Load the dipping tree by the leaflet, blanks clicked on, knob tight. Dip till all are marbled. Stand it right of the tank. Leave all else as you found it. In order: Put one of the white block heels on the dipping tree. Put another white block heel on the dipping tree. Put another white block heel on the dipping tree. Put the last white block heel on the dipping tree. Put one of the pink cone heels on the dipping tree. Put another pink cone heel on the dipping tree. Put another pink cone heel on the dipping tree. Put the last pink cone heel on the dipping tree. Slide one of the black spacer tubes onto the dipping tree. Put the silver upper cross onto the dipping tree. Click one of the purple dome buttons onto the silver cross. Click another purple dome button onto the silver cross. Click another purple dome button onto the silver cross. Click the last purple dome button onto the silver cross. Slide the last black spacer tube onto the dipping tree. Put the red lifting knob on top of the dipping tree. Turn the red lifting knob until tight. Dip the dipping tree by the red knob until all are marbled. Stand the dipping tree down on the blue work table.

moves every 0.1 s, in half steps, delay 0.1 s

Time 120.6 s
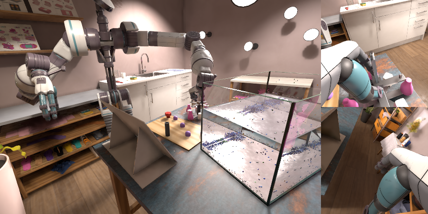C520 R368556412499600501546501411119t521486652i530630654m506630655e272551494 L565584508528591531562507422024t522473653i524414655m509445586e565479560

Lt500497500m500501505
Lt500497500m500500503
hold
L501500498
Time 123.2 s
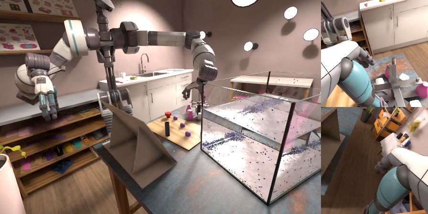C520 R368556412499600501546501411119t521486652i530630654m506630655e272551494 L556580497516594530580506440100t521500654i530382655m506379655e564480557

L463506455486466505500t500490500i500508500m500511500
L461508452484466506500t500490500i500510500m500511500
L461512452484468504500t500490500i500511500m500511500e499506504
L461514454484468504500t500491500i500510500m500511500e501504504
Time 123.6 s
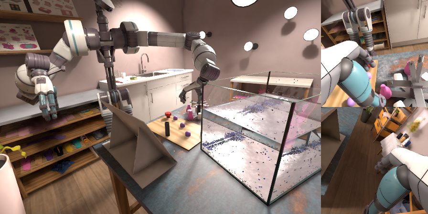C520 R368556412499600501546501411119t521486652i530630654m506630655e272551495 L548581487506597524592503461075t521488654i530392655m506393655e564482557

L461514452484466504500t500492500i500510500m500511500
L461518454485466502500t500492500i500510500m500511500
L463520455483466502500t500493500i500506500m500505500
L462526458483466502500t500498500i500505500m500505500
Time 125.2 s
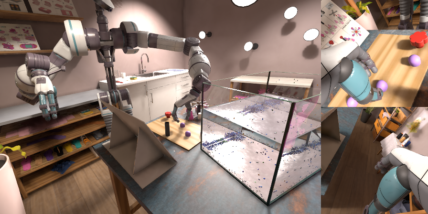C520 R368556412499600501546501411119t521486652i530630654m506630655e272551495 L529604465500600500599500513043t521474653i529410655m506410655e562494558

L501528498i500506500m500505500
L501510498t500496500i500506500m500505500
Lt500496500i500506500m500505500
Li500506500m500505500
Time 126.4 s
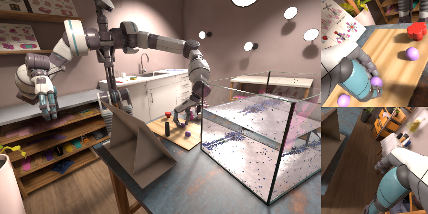C520 R368556412499600501546501411119t521486652i530630654m506630655e272551495 L529610465500600500599500513024t521468653i530423655m506423655e561496557

L500494500
L501460504e509472513
L505422512500496500500e516454533
L517408529500488500500e516448564
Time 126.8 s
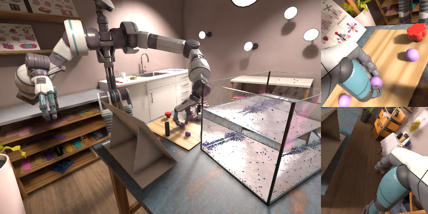C520 R368556412499600501546501411119t521486652i530630654m506630655e272551494 L530605466500600500599500513024t521468654i530423655m506423655e563491561

L525420552500480500500t501488497i500508498e513454589
L535434570500474500500t502487497i500509498m500503499e508456606
L538452581502472501500t502486497i499510497
L541460584501470502500m500504498
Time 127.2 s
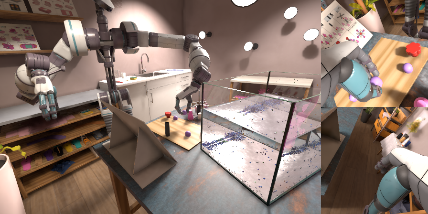C520 R368556412500600501546501411119t521486652i530630654m506630655e272551495 L535589477501600500596499528024t521467653i530423655m506423655e565482582

L541468586501470502500
L542476588500470500500
L544478589500468500500
L544484591500468500500
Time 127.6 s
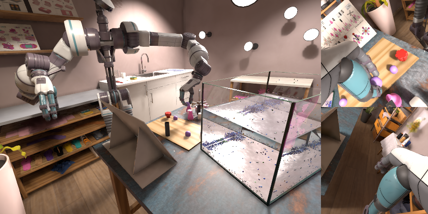C520 R368556412500600501546501411119t521486652i530630654m506630655e272551495 L544582496501600500587500549023t521467653i529424655m505424654e561476606

L544488591500468500500
L544492591500468500500
L543494586500468500500
L531506567501476502500
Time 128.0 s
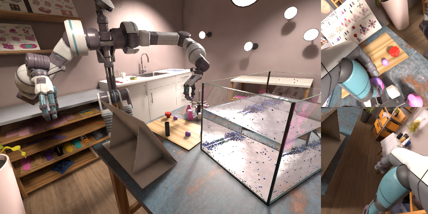C520 R368556412500600501546501411119t521486652i530630654m506630655e272551495 L553579515501600500573500569023t521467653i529424655m505424654e554469627

L521516543502484501500
L511514520
L505506505500498500500
hold
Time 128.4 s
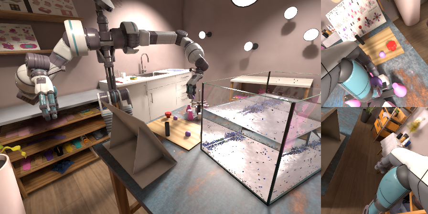C520 R368556412499600501546501411119t521486652i530630654m506630655e272551495 L557581523500600500565500576023t521467653i529424655m505424654e552468631

hold
L496506505m501502499
L494514507
L495516503
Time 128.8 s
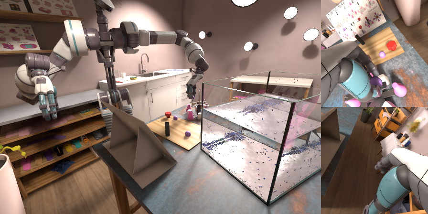C520 R368556412499600501546501411119t521486652i530630654m506630655e272551495 L557582524500600500565500576023t521467653i529424655m506423654e552468631

L499514496
L501514498
L500514500
L499508502
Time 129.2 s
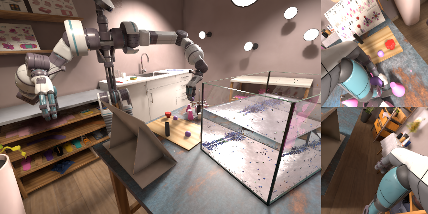C520 R368556412499600501546501411119t521486652i530630654m506630655e272551495 L557586524500600500565500576024t521467653i530424655m506423654e552468629

hold
hold
hold
hold
hold
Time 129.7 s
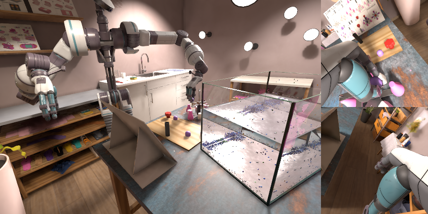C520 R368556412499600501546501411119t521486652i530630654m506630655e272551495 L557586524500600500565500576024t521467653i530424655m506423654e552468629

L501502502
hold
hold
hold
L500504500t501493499i500505499m500501500
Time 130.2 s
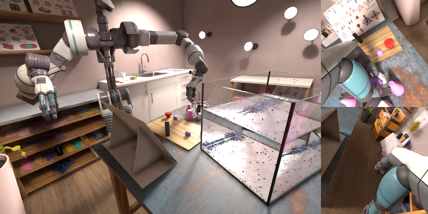C520 R368556412499600501546501411119t521486652i530630654m506630655e272551495 L557587524500600500565500576024t521467653i530424655m506423654e552468629

L500508500t500501500i500501500m500501500
Li500499500m500499500
hold
Lt501500500i500499500m500498500
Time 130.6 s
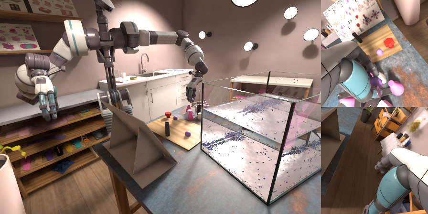C520 R368556412499600501546501411119t521486652i530630654m506630655e272551495 L557588524500600500565500576027t521469654i530422655m506422654e553469629

Lt500501500i500499500
Lt500505500i500495500m500494500
L500496500t500506500i500490499m500492500
L501478502t501503500i500492499
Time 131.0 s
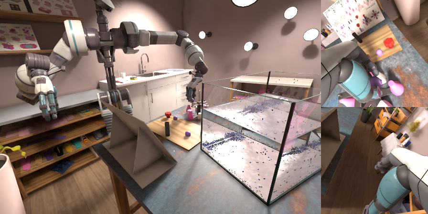C520 R368556412499600501546501411119t521486652i530630654m506630655e272551495 L557587524500600500565500576036t521473654i530417655m506417654e553469629

L503460505t501493499i500506499m500503500e487494525
L503470505t500489500i500512500m500509500
L499492502t500487500i500512500m500512500
Lt500488500i500504500m500505500
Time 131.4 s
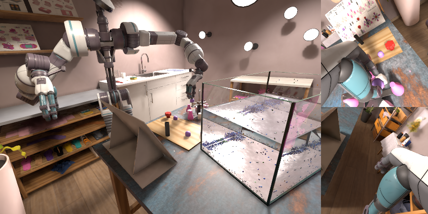C520 R368556412500600501546501411119t521486652i530630654m506630655e272551494 L557582525500600500565500576021t521464653i530424655m506422655e551468632

Lt500495500i500504500m500505500
Lt500496500i500502500m500503500
Lt501491497i500508498m500505499
L500500500t500499500i500501500m500501500
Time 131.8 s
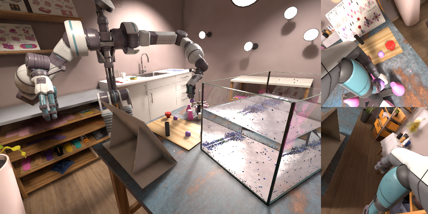C520 R368556412499600501546501411119t521486652i530630654m506630655e272551494 L557582525500600500565500576008t522456653i530429654m506428654e551468632

L500504500t499500500
L500514500t499503501
L500524500
L500530500
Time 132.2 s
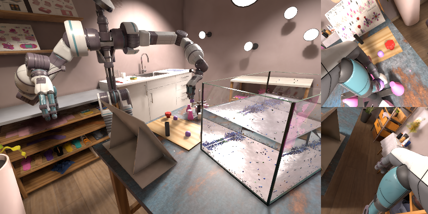C520 R368556412499600501546501411119t521486652i530630654m506630655e272551494 L557584524500600500565500576008t521456653i530428655m506427654e552468631

L501534502
L501530504m500503500
Lm500504499
Lt500501501
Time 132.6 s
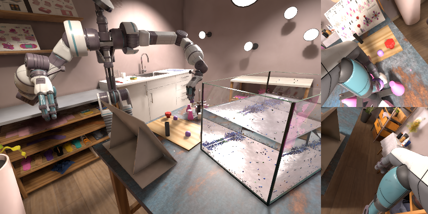C520 R368556413500600501546501411119t521486652i530630654m506630655e272551494 L557586524501600500565500576009t521455652i530428655m505424656e552469630

Lt501498500i500504499
L503526503t501497500i500505499
L503530503
L503536503
hold
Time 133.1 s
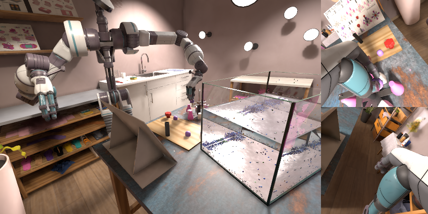C520 R368556413500600501546501411119t521486652i530630654m506630655e272551494 L557586524501600500565500576008t521455652i530428655m505424656e552469630

L503536503
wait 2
L503538503
L503542503
hold
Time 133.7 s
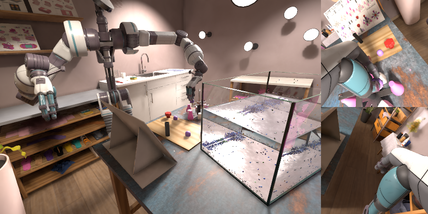C520 R367556413500600501546501411119t521486652i530630654m506630655e272551494 L557586524501600500565500576008t521455652i530428655m505424656e552469630

hold
hold
L503508503
L500476500t501498500i500503499m500503499
L484456483499498502500t501499500i500501500m500501499
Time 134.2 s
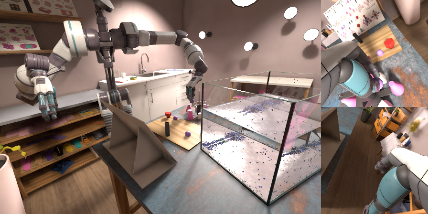C520 R368557412499600501546501411119t521486652i530630654m506630655e272551494 L557585525501600500565499576008t520455652i530429655m505424656e551468631

L460448466500494500500t501500499i500499500m500500499
L435468451500492500500t500505500i500493500m500497500
L423492441500492500500t500510501i500491500m500494500
L422510437500492500500t500513501i500489500m501492499
